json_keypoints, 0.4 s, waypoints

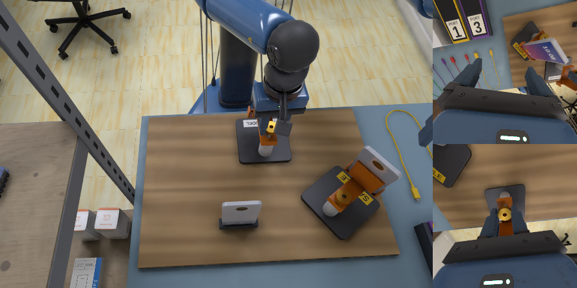R 496 0 965, 0 0 -100, 5 -100 0, 29. L 622 269 1086, 10 -2 -99, -35 -93 -2, 94. Base. Camera 838 -128 1509, -49 1 -87, 5 100 -1
{"right": {"points": [495.9, -0.6, 1084.6, 494.4, 24.4, 964.7, 496.8, -24.5, 964.5]}, "left": {"points": [609.8, 271.5, 1205.6, 602.1, 215.7, 1085.3, 642.5, 322.3, 1087.3]}, "base": [0.0, 0.0, 0.000]}

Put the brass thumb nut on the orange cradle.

{"right": {"points": [496.3, -0.4, 1080.9, 495.0, 20.3, 961.0, 496.9, -20.1, 960.8]}, "left": {"points": [609.9, 271.6, 1205.5, 602.2, 215.8, 1085.2, 642.6, 322.4, 1087.2]}, "base": [-0.1, 0.0, 0.000]}
